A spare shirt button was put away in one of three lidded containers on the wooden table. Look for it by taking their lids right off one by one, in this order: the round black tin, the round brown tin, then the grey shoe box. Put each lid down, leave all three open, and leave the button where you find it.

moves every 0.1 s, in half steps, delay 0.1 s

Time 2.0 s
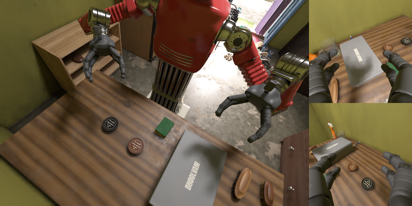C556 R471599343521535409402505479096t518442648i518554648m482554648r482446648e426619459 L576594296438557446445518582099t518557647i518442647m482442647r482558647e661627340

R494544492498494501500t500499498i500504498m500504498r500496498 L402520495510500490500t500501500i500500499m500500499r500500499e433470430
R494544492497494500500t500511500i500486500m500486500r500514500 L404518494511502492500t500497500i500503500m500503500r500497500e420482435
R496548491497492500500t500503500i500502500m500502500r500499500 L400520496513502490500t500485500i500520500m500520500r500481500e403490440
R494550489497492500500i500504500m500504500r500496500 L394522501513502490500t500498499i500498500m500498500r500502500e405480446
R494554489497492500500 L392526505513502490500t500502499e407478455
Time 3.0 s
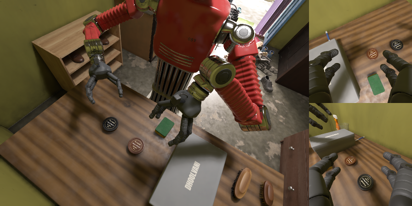C556 R468626338533531411406502466099t518442647i518558647m482558647r482443647e430626468 L522610299452579462449510585097t518557646i518443647m482443647r482557647e618614313

R496554491497492500500 L401540531513502490500
R494554489498492501500 L402544535513502490500e405496506
R494554489498492501500 L406544537512500489500e415484506
R494552489497492500500 L408544541512500489500e414486511
R494550492497492500500 L409546542513502490500
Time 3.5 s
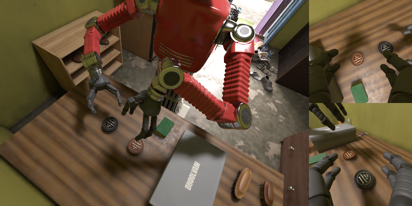C556 R467641334539529413409501459099t518442647i518558647m482558647r482443647e432629467 L497622307461588472450506586097t518557646i518443647m482443647r482557646e594611313

R494544492498492501500 L409550542514502489500
R497538492498494501500 L414558539514502489500
R497532492498496501500 L423562534513500490500
R499526496498496501500 L441566528508500494500
R499520496 L463566520
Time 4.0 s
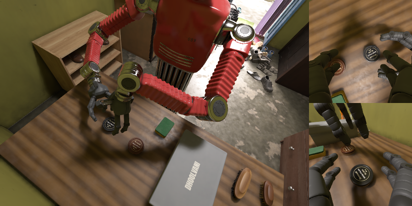C556 R466652332544528415411500454099t518442647i518558647m482558647r482443647e435635465 L475638318470594483451500587097t518557646i518443647m482443647r482557646e571610321

R499514498500498500500 L484552509e493530518
R500506500 L497534502
L500516503
L501504502
hold
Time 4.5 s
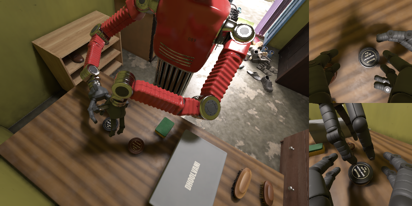C556 R465655332545528415412500453099t518442647i518558647m482558647r482443647e438637464 L472649319470594483451500587097t518557646i518443646m482443647r482557646e568616325

hold
hold
hold
L501496502
R501494502 L501494502
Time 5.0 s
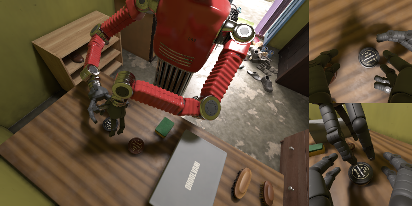C556 R465655332545528415412500453099t518442647i518558647m482558647r482443647e437637464 L472649319470594483451500587097t518557646i518443646m482443646r482557646e568616325

hold
L501494502
hold
hold
R501502502t500503500i500497500m500497500r500502500 L496504505t500497500i500503500m500503500r500497500
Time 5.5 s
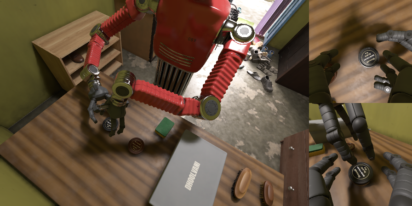C556 R465655332545528415412500453099t518442647i518558647m482558647r482443647e437637464 L472648319470594483451500587097t518557646i518443646m482443647r482557646e568616325

R502510499t500505500i500495500m500495500r500504500 L492514509t500494501i500505501m500505501r500495501
R503524498 L483530515t500490500i500511501m500511501r500489501
R504534495t500502500i500495501m500495501r500504500 L476542518t500501500i500501500m500501500r500499500
R504538495t500509500i500484500m500484500r500515500 L474548519t500499500i500505500m500505500r500495500
R505536494498500501500t500499500i500499500m500499500r500501500 L477546519t500504500i500496499m500496499r500504499
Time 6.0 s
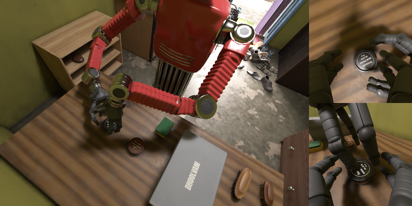C556 R466661331545528415412500453089t518447647i518552647m482552647r482447647e440640463 L468656322470594483451500587085t518551647i518450647m482450647r482550647e566618327

R507532492t500502500i500496500m500496500r500505500 L483540517
R508524491t500496500i500508500m500508500r500493500 L490532510
R507518492500500500500 L496528505i500498500m500498500r500502500
R505512494 L500520503
L501508502500500500500
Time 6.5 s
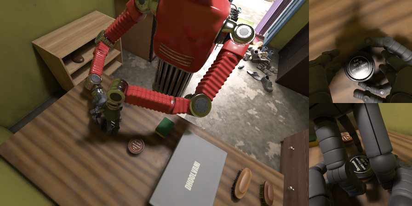C556 R467668328545527415412500453088t518448647i518552647m482551647r482448647e444645460 L464666325470594483451500587090t518553647i518447646m482447646r482553646e563621331

hold
hold
Rm500502499r500499499
Rt500503500i500499500m500500499r500500499 Lt500497500i500502500m500502500r500498500
Rt500506500i500496500m500496500r500504500 Lt500494500i500505500m500505500r500494500
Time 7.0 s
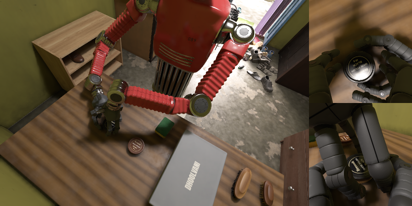C556 R467668328545527415412500453089t518448647i518553647m482552647r482448647e444645460 L465667325470594483451500587090t518553647i518446647m482446647r482554646e563622331

R501500502t500509499i500492499m500492500r500508500 Lt500491500i500509500m500509500r500491500
Rt500510500i500490500m500489501r500511501 Lt500490500i500511500m500511500r500489500
Ri500489500m500488500r500513500 Li500512500m500512500r500489500
Rt500505500i500488500m500488500r500512500 L501496502t500495500i500512500m500501500r500499500
Rt500503500i500488500m500488500r500512500 L501496502498500501500t500496500i500505500m500499500
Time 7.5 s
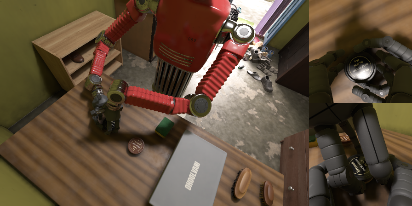C556 R467668328545527415412500453066t518459647i518541647m482543647r482457647e444645460 L465667325470594483451500587066t518541647i518459647m482454647r482546647e563622331

Rt500505500i500490500m500500499r500499500 L501496502498500504500i500505500
Rt500507500i500495500m500501500r500499500 Lt500496500
Rt500505500i500497500 Lt500499500i500502500m500502500r500498500
Rt500505500i500498500 L501496502498500501500t500493498i500511498m500513499r500487499
Rt500503499i500495499m500495500r500505500 L501496502498500504500t500483496i500525493m500528496r500472496
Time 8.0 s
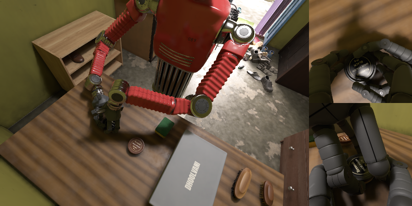C556 R467668328545527415412500453048t518467647i518531647m482542647r482457647e444645460 L465666325469593483451500587055t518537647i518465647m482453647r482546646e564622331

Rt500511497i500482495m500481497r500519497 Lt500473492i500537486m500542490r500458489
Rt500520493i500469489m500466492r500534492 L501498502498500504500i500529488m500542489r500458489
Rt500525491i500465484m500457486r500544486 L500496503t500513504i500481505m500511500r500489500
Rt500516494i500476490m500461488r500541488 Lt500521505i500470507m500513500r500487500
Rt500483506i500519506m500492500r500514500 L500496500498500501500t501523505i500466507m500516500r500485500
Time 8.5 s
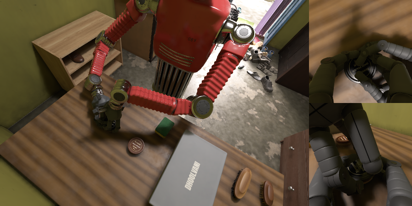C556 R467668328545527415412500453002t518490639i518509639m482537646r482458646e444645460 L465666326466592481452500588023t518523644i518484643m482455646r482545646e566623331

Rt500473509i500531510m500490500r500516500 L500496500498500504500t501515502i500487502m500518500r500482500
Rt500474507i500536509m500488500r500519499 Lt501509501i500499500m500520499r500480499
R501502502t500493502i500515503m500485500r500521499 L501498502500500503500t500498500i500505500m500523498r500478498
Rt500503500i500500499m500482499r500522498 L501498502498500501500t500493499m500525497r500476497
Ri500493499m500480498r500524497 L501498502497500502500t500492499m500527497r500475497
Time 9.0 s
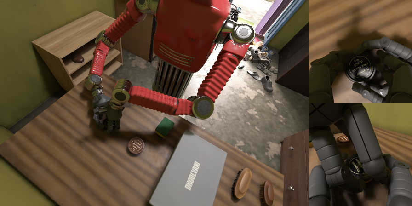C556 R467668328545527415412500453054t518466648i518536648m482540648r482459648e444645460 L465666325464591480452500587061t519541648i518464647m482455647r482544647e567624330

Rt500503499m500478497r500526496 Lm500529496r500473496
Rm500476496r500528495 L501496502500500503500m500531495r500471495
Rm500474495r500530494 L500494500t500499500m500532495r500469495
R502504499m500472495r500532494 L500492500m500534494r500467494
Rm500470494r500534493 L500490500m500536493r500466493e498504504
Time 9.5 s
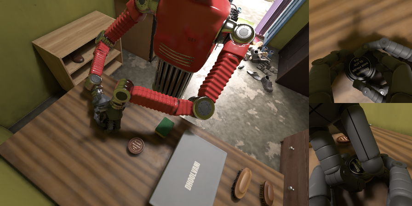C556 R467668328545527415412500453043t518470647i518530647m482540648r482460648e444645460 L465666325463590479451500587053t519534647i518465647m482455647r482544647e568624330

Rm500469493r500536492 L500488503m500538492r500464492
Rm500467492r500537491 L500486503m500540491r500463491
R501506502m500465491r500539490 L500484503m500541490r500461490
Rm500463490r500540489 L500484503m500543488r500459489
Rm500461489r500542487 Lm500544488r500458489
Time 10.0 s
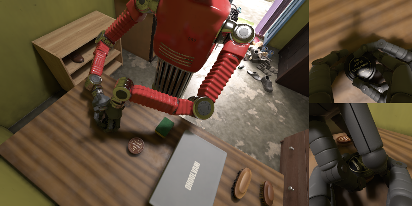C556 R467668328545527415412500453043t518470647i518530647m482540648r482460648e444645460 L465663326462590479452500588053t519534647i518465647m482455647r482544647e567624330

Rt500503500i500496499m500477495r500526494 Lm500546487r500456488
Rt500513497i500482495m500476494r500525494 Lm500547487r500455487
Rt500521493i500470489m500466490r500534490 Lm500548486r500454487
Rt500520492i500471488m500463489r500537488 Lr500453486
Rt500489503i500514504m500488499r500512499
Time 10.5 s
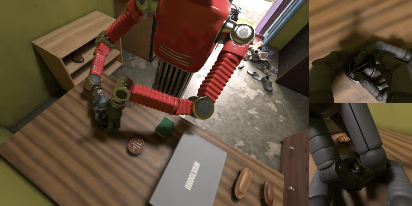C556 R467668328545527415412500453009t518486642i518512641m482540647r482460647e445645460 L465664326463590479452500588053t518534647i518465647m482456647r482544647e567624330

Ri500526508m500487499r500514499
Rt500479506i500506504m500512500r500487500
Rt500474502i500514502m500516499r500484499
Rt500475500i500516502m500516499r500484499
Rt500477499i500516502m500516498r500484498
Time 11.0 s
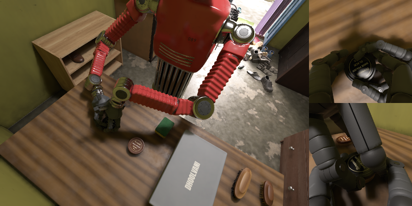C556 R467668328545527415412500453049t518460648i518526646m482549647r482453647e445645460 L465663325462590479452500587053t519534647i518465647m482456647r482544647e567624330

Rt500485499i500516501m500516497r500484498
Ri500516500m500514498r500484497
Ri500516499m500508499r500486497
Ri500514498m500500502r500490499
Rm500491504r500498501
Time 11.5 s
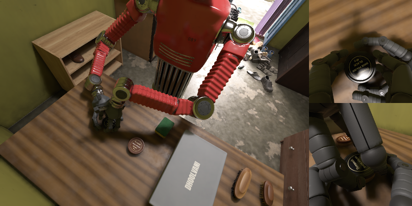C556 R467668328545527415412500453095t518441647i518552648m482567645r482436645e445645460 L465663325462590479451500587053t519534647i518465647m482456647r482544647e567624330

hold
hold
hold
hold
R499498508m500496501 L502492493
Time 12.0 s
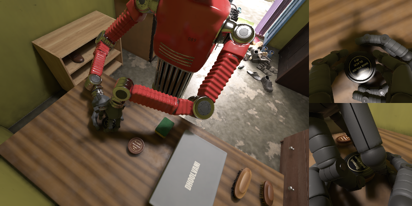C556 R467668328545527415412499453102t518440647i518558646m482562648r482434646e444645460 L465663325462590479451500587053t519534647i518465647m482456647r482544647e567624330

R495490516m500499500r500501500 L507486482
R487474530m500501500r500499500 L510478463498500501500
R478458541t500499500i500501500m500503500r500498500e474470539 L509474448498500504500
R472448553t500498500i500504500m500504499r500499500e468460551 L506478431498500504500
R468444561r500502500 L501488420498500504500
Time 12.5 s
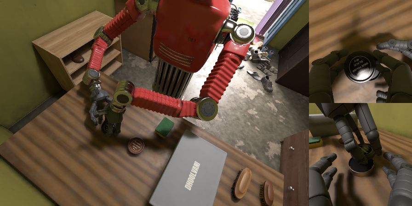C556 R464662335545527415412500453103t518440647i518559646m482562648r482434646e441641465 L466660317461590478451500587053t519534647i518465647m482456647r482544647e569622328

R468448561m500501499r500504501 L496496414498500504500
R472456550i500501500 L493502416498500504500
R482468536m500499499 L493510423496500505500
R490480520m500498499r500501500 L494518435
R496488511 L498528454
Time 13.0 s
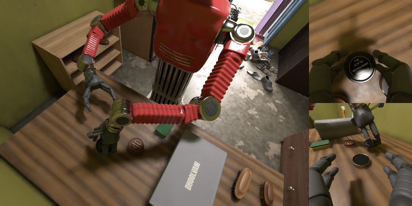C556 R457652347545528415412500453107t518438647i518562646m482563647r482438647e436632479 L464661295458588477452500588053t519534647i518465647m482456647r482544647e569617325

L499532478
L501530494
L500520500
L501510502
hold
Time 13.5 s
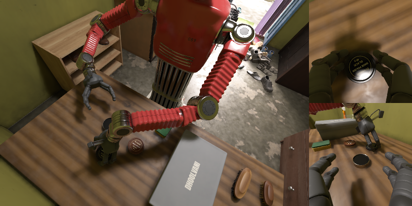C556 R457651348545527415412500453107t518438647i518562646m482561646r482438647e436631480 L464668290458588477452500588053t519534647i518465647m482456647r482544647e568618326

hold
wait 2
Lt500507500i500494500m500533494r500467494
Lt500520500i500484500m500487500r500514499
Li500484500m500484499r500516499
Li500485499m500484498r500516498
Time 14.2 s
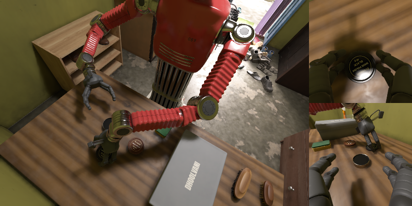C556 R456651348545527415412500453107t518438647i518562646m482561646r482438647e436631480 L464668291458588477452500588074t519546647i518457647m482454648r482547648e568618326

Lm500484497r500511498
Lm500498500r500501500
Lm500505501r500496501
Lm500508501r500494501
hold
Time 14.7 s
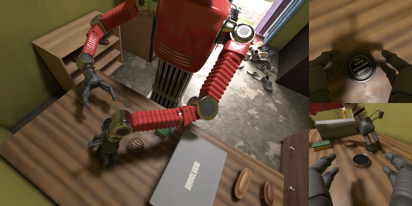C556 R456651348545527415412500453107t518438647i518562646m482561646r482438647e436631480 L464668291458588477452500588092t519554647i518446646m482442647r482558647e568618326

Lm500503500
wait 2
R506498495t500501500i500498500m500498500r500502500 L500488500t500503500i500497500m500498500r500502500
R516498488r500501500 L501476502
R531500475500502500500t500507501i500488502m500488502r500512502 L506458501500502497500
R544502462500504500500t500501500i500498500m500498500r500501500 L516444501502506496500
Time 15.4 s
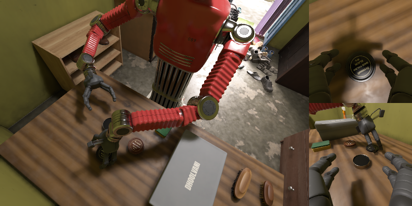C556 R458651347545527415412500453106t518439647i518561646m482560646r482439647e436631479 L464666291458588477452500588096t519556647i518444646m482444647r482556647e568617326

R558502447500506500500i500498500m500498500r500502500 L533430501504508495500m500499500e522480479
R570502436500508500500t500508500i500488500m500488500r500512500 L554424502504508492500e537482473
R573502434500508500500t500499500i500501500m500502500r500499500 L571432505504508492500
R576502431500508500500t500499500 L584438505504510492500
R576502431500508500500t500496499i500508499 L591450505506510491500
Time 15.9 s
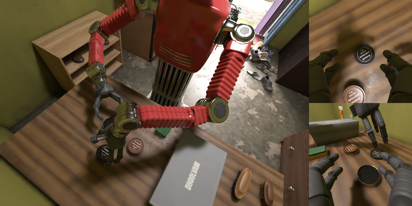C556 R473653332541527413409500458088t518446647i518550647m482550647r482449648e436635465 L474650291461590481457501590098t519557647i518443646m482443647r482556647e576613320

R577502429500510500500m500504499r500496499 L595458504504508489500
R575506430500510500500 L596472506504508489500
R572504432500508503500 L594486505506510491500
R564504442501506502500 L574512505
R551500455500506500500 L548534504
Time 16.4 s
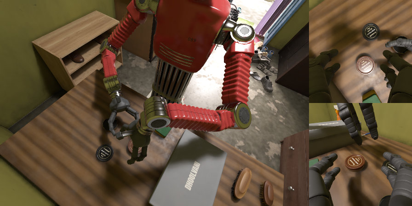C556 R492654313535527410407500464100t518442646i518558646m482558647r482442647e453651445 L498642292467593487464500593098t519557647i518443646m482443647r482556647e595611313

R533500471500506500500 L522538503
R521500482 L508524501
R511498492 L503512500
hold
hold
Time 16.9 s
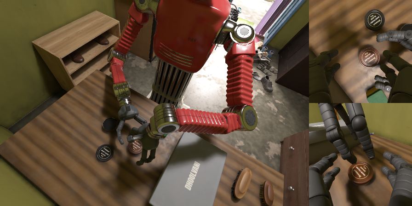C556 R500655305532528409406500467100t518442646i518558646m482558646r482442647e464656437 L504649292468594488466500594098t519557647i518443646m482443647r482556647e601614314

hold
R500502500t500505500i500496500m500496500r500503500 L496502505t500496500i500503501m500503500r500497500
R502508499i500495500m500495500r500505500 L492512509t500494500i500509501m500508501r500492501
R502520499 L483528517t500499500i500502500m500501500r500499500e486522511
R502530496t500505501i500492501m500492501r500508501 L478538524t500499500i500503500m500503500r500497500
R502534496t500498500i500499500m500499500r500501500 L477544527t500491500i500513500m500514500r500487500
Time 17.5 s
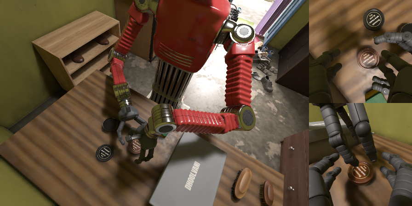C556 R500657305532527409406500467091t518446646i518554646m482554646r482445647e464656437 L502652294468594488466500594088t519553647i518448647m482448647r482552647e600616314

R504532492t500498500i500498500m500498500r500502500 L481544524t500501500i500499500m500500499r500501500
R504526492t500499500i500502500m500502500r500498500 L486540518t500502500
R504522492r500499500 L491532512r500508499
R504516492 L498526507
R504508495 L501518504m500498500
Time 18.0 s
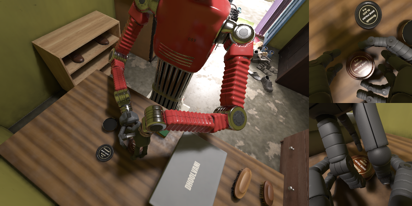C556 R500666303532527409406500467089t518447647i518552647m482552647r482447647e465657436 L498663299468594488466500594089t519553647i518448647m482449646r482552647e597622318

R503502498 L501508502
hold
hold
hold
R500498500t500504500i500497500m500497500r500502500 Lt500496500i500503500m500504500r500496500
R500500500t500508500i500494500m500494500r500506500 Lt500492500i500506500m500508500r500493500
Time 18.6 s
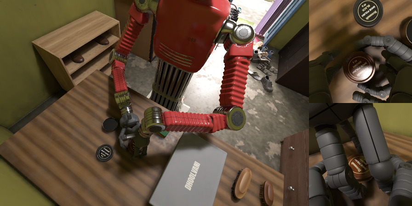C556 R501668302532527409406500467089t518447647i518552647m482553647r482447647e466657435 L498666299468594488466500594090t519553647i518447647m482447646r482553646e597623318

Rt500510500i500491500m500491500r500509500 Lt500489500i500510500m500511500r500490500
R501502502t500509500i500489500m500489500r500511500 Lt500491500i500511500m500512500r500489500
Rt500506500i500489500m500488500r500511500 Lt500494500i500512500m500512500r500488500
Rt500504500i500488500m500488500r500511500 L501496502498500501500t500496500i500510500m500500501r500500501
Rt500504500i500489500m500488500r500507500 Lt500496500i500505500m500499500r500501500
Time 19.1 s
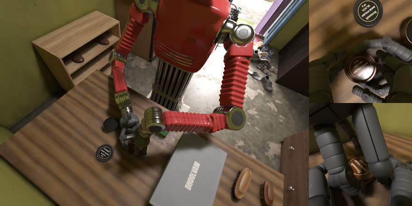C556 R501668301532527409406500467064t518459647i518539647m482542647r482457647e466657435 L498666299468594488466500594065t519541647i518461647m482455646r482546647e597623318

Rt500507500i500495500m500500499r500499500 L501498502500500503500t500496500i500504500
Rt500509500i500495500m500501500 L501498502498500504500t500495500
Rt500505500 Lt500498499i500505499m500504500r500496500
Rt500505500 L501496502500500503500t500489498i500517497m500518499r500481499
Rt500505499i500490498m500488499r500511499 L501498502500500503500t500480494i500531490m500534494r500466494
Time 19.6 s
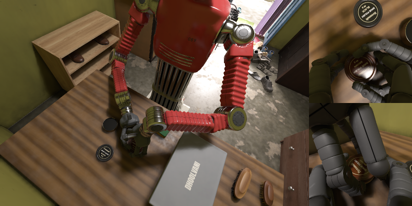C556 R501668301532527409406500467046t518468647i518530647m482541647r482457647e466657435 L498666299465593487466500594052t519535647i518467646m482454647r482547647e598623318

Rt500515495i500476492m500474494r500526495 Lt500474491i500537484m500544488r500456488
Rt500524491i500465484m500459487r500541488 L501496502500500503500t500485495i500521491m500538491r500462491
Ri500471487m500460487r500542488 L501496502498500504500t500517505i500476506m500511500r500487500
R502502503t500507498i500485495m500468491r500536491 L500494500498500504500t500522506i500466508m500513500r500485500
Rt500477508i500523508m500492501r500516500 Lt501523505i500465507m500516500r500483500
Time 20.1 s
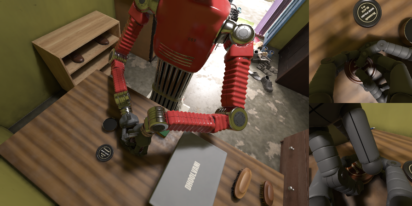C556 R501668301532527409406500467000t518492639i518507638m482536646r482457647e466656435 L498666299463592486466500594026t518525645i518483643m482456647r482545647e600624318

Rt500471509i500534511m500490501r500519500 L500496500500500503500t501514502i500489501m500518499r500480499
Rt500474506i500537508m500488500r500521499 L500498500498500504500i500502499m500520498r500478498
Rt500495501i500514502m500484499r500523498 Lt500497499i500506499m500523497r500477497
Rt500505499i500498499m500482498r500524496 L503498500500500503500t500492499m500525497r500475497
Ri500491499m500479498r500526496 L503498500500500503500t500491499i500502500m500526496r500473496
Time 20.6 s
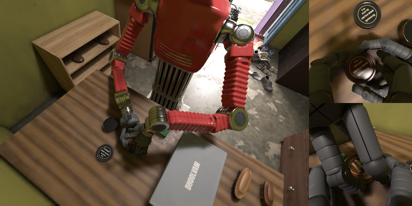C556 R501668302532527409406500467058t518465648i518539648m482540648r482459648e466657435 L498666299461591486466500594061t519541648i518464646m482455647r482545647e601625318

Rm500477497r500528495 L501496502m500528495r500471495
Rm500475496r500530494 L500494500m500530495r500469494
Rt500501500m500473495r500531493 L500492500m500532494r500467493
R500504500m500471495r500533492 L501490502m500534493r500465493
Rm500469494r500535491 L501488502m500535492r500464492
